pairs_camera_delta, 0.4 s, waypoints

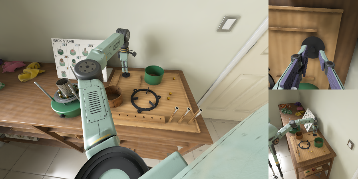R -70 -165 758, 0 70 72, 6 -72 70, 26. Base. Head -28 46. Camera 506, 0 -69 -72

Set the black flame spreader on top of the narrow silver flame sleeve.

position x=+0 y=+22 z=+23 rotation rx=+0.3 ry=+0.0 rz=+0.0 | base forward=+0 left=+0 turn_left=+0.0
